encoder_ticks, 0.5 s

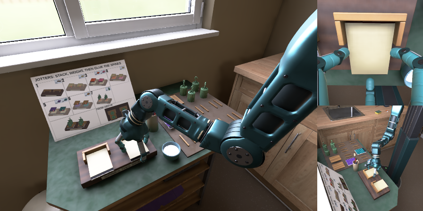R joints -48 3 100 22 -70 145, 305 305 53, 0 0 -100, -16 -99 0, 84, tips 0 -53 153, 45 26 153, -40 23 152. Torso joints 762. Base. Camera -103 266 551, 80 -10 -59, -14 -99 -2
1505,2086,3186,2298,1254,3703,84,0,-53,153,45,26,153,-40,23,152,762,0,0,2048

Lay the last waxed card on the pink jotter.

1506,2085,3179,2300,1262,3699,93,0,-57,153,48,27,153,-45,26,152,762,0,0,2048
